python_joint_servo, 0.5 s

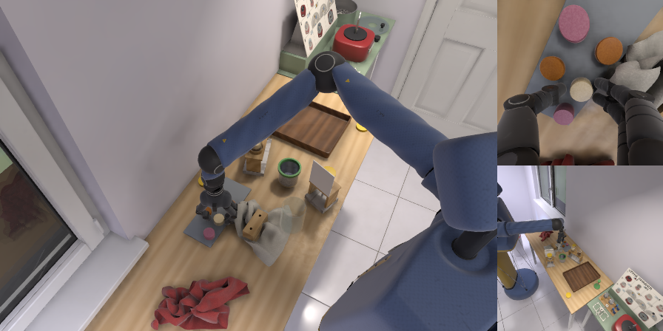R joints 97 1 -117 92 -62 6 -53, 696 170 36, 0 1 -100, -59 -81 0, 48, tips 0 -36 177, 15 34 178, -15 34 178. Torso joints 787. Base. Camera 27 481 1294, 51 -34 -79, -56 -83 0
arm.servo_j([1.700, 0.017, -2.049, 1.613, -1.083, 0.108, -0.921])
arm.gripper.move(0.048)
arm.move_thumb(0.000, -0.036, 0.177)
arm.move_index(0.015, 0.034, 0.178)
arm.move_middle(-0.015, 0.034, 0.178)
torso.move(0.787)
base.move(0.000, 0.000, 0.000)

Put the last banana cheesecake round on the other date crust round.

arm.gripper.move(0.037)
arm.move_thumb(0.000, -0.029, 0.177)
arm.move_index(0.015, 0.029, 0.178)
arm.move_middle(-0.015, 0.028, 0.178)
